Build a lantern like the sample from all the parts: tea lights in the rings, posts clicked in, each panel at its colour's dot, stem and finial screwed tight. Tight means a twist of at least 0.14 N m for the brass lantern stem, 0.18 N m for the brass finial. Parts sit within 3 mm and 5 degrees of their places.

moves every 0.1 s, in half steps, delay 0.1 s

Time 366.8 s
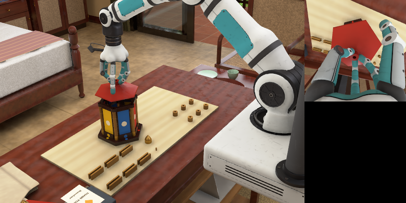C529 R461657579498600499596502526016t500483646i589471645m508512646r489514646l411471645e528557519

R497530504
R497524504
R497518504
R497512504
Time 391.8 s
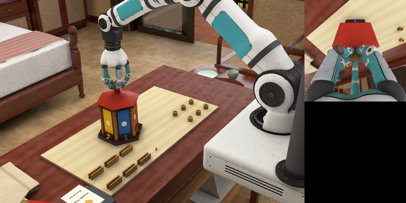C529 R461659579499600500583500445022t500481647i518494647m512516646r488515646l482494647e527557519

Rm500501500r500501500
Rt500500499i500500499m500501499l500500499
Rt500499499i501500499m501502499r499502499l499500499
Rt500495499i506499499m503504500r497505500l495498499
Rt500495499i507499499l494498499
Ri504499500r498503501l496499500
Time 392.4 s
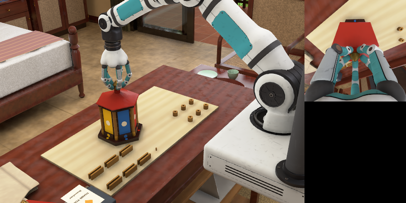C529 R461659579500600500583500445031t500476646i522493647m514519646r486519646l478493646e527557519

Rt500499500l499500500
hold
R497504504i499500500
R497506504500476500500
R497504504500446500500
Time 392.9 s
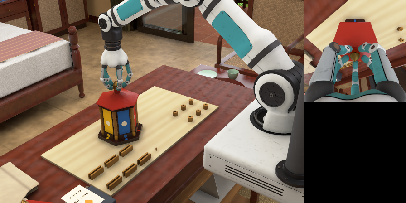C529 R461659579500600500583500445036t500474646i525492647m515521646r485521647l475492646e527557519

R495504503500420500500
R495502503500404500500
R497502504500398500500
R497502504498396500500
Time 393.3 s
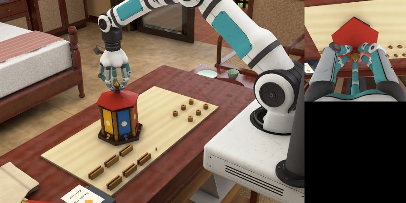C529 R461659579500600500600500507036t500474646i524492647m515521646r485521647l475492646e527557519

R497504504498396500500
R497504506500396500500
R497502506500396500500
R497502504500398500500
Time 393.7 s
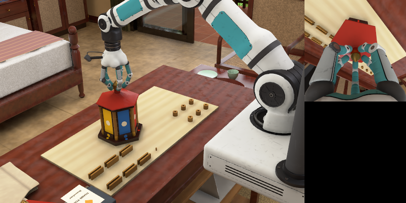C529 R461659579500600500565500576036t500474646i524492647m515521646r485521647l475492646e527558519

R497504504500398500500
R495502503500396500500
R495502503498396500500
R497504504498396500500
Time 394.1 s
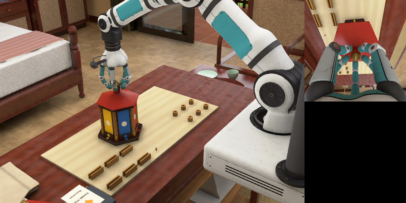C529 R461659579500600500502500600036t500474646i524492647m515521646r485521647l475492646e527558519

R497504504500396500500
R497502504500396500500
R497502504500396500500
R497504504498398500500
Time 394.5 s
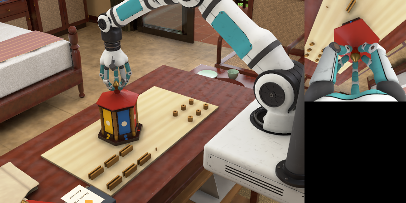C529 R461659579500600500430500571036t500474646i524492647m515521646r485521647l475492646e527558519

R497504504498398500500
R497504504500396500500
R497502504500396500500
R497502504500396500500
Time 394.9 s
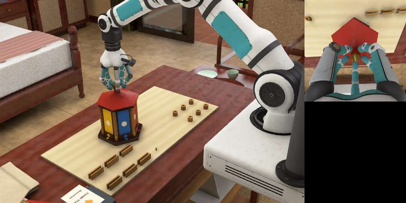C529 R461659579500600500400500491036t500474646i524492647m515521646r485521647l475492646e527558519

R497504504500396500500
R497504504500396500500
R495502503500396500500
R495502503500396500500
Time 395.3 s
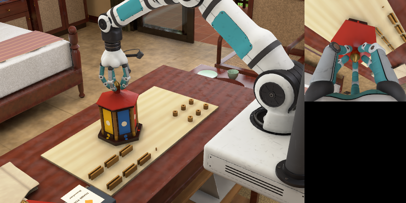C529 R461659579500600500429500429036t500474646i524492647m515521646r485521647l475492646e527557519

R497502504498396500500
R497504504498396500500
R497504504500398500500
R497502504500402500500
